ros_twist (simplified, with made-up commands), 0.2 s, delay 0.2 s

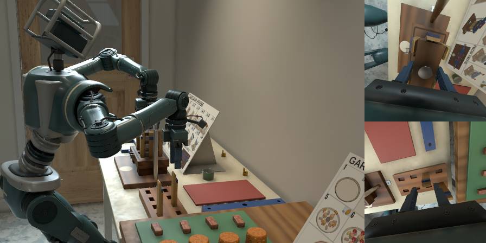R 225 -462 179, 0 0 -100, -37 -93 0, 42. L 356 -110 193, 0 0 -100, 92 -39 0, 58. Base. Camera -561 -1476 658, 60 76 -26, 79 -62 3

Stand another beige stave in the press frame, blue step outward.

right_twist: {linear: {x: 0.002, y: -0.006, z: -0.027}, angular: {x: 0.00, y: 0.00, z: 0.00}}
right_gripper: {position: 0.042}
left_twist: {linear: {x: -0.002, y: 0.004, z: 0.028}, angular: {x: 0.00, y: 0.00, z: 0.00}}
left_gripper: {position: 0.071}
cmd_vel: {linear: {x: 0.000, y: 0.000}, angular: {z: 0.00}}
